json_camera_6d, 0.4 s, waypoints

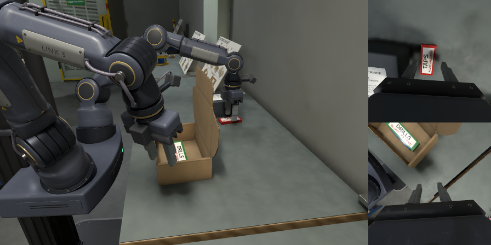R -48 75 536, 17 77 62, 85 20 -48, 41. L 198 -32 1035, 3 90 43, 20 42 -89, 61. Base. Camera 462, -3 -90 -43
{"right": {"position": [-0.048, 0.075, 0.536], "rotation": [0.494, -0.606, 0.624, 0.854, 0.200, -0.481], "gripper": 0.041}, "left": {"position": [0.198, -0.032, 1.035], "rotation": [0.979, -0.111, 0.169, 0.201, 0.420, -0.885], "gripper": 0.061}, "base": [0.000, 0.000, 0.000]}

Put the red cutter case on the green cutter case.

{"right": {"position": [-0.048, 0.075, 0.536], "rotation": [0.494, -0.606, 0.624, 0.854, 0.200, -0.481], "gripper": 0.041}, "left": {"position": [0.199, -0.014, 1.043], "rotation": [0.979, -0.113, 0.168, 0.200, 0.420, -0.885], "gripper": 0.058}, "base": [0.000, 0.000, 0.000]}
